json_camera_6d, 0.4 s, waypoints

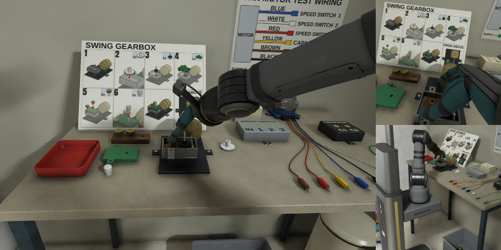R -30 12 520, -64 63 44, 18 -44 88, 45, tips 13 0 105, 12 79 105, 5 36 62. Base. Camera 1179, 4 -90 -42
{"arm": {"position": [-0.030, 0.012, 0.520], "rotation": [-0.745, -0.644, -0.170, 0.180, -0.440, 0.880], "gripper": 0.045, "thumb": [0.013, 0.000, 0.105], "index": [0.012, 0.079, 0.105], "middle": [0.005, 0.036, 0.062]}, "base": [0.000, 0.000, 0.000]}

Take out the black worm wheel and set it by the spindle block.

{"arm": {"position": [0.019, 0.014, 0.513], "rotation": [-0.733, -0.671, -0.113, 0.262, -0.432, 0.863], "gripper": 0.045, "thumb": [0.013, 0.000, 0.105], "index": [0.012, 0.079, 0.105], "middle": [0.005, 0.036, 0.062]}, "base": [0.000, 0.000, 0.000]}
